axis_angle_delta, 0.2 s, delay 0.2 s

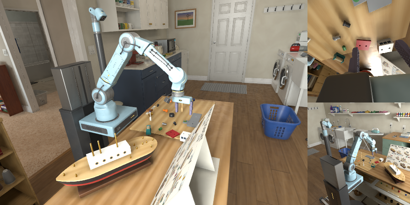R 576 14 965, 0 -6 -100, 99 -14 1, 72. Base. Camera 840 -836 1390, -40 83 -39, 91 41 -6

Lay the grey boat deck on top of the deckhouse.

position: 2.9 7.9 -4.1; rotation: 0.39 -0.10 0.91 6.6
base: 0.0 0.0 0.0
